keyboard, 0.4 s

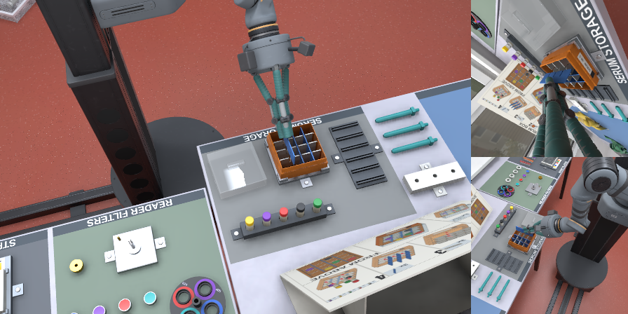R 58 828 595, 19 65 -73, -17 76 63, 3. Camera 924, -5 84 54, 100 6 0

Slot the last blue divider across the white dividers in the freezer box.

> f10 x2
